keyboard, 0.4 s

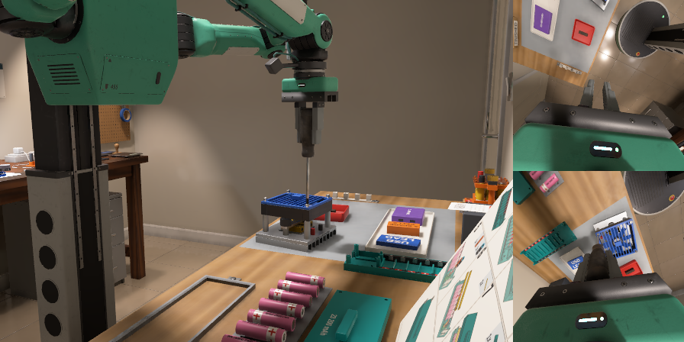R 108 70 908, 1 100 2, -71 -1 70, 29. L 107 -133 1275, -1 100 -1, -98 0 18, 18. Base. Camera 309, 0 15 99, 100 1 0

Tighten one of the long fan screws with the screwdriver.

R> s2 e51 x29
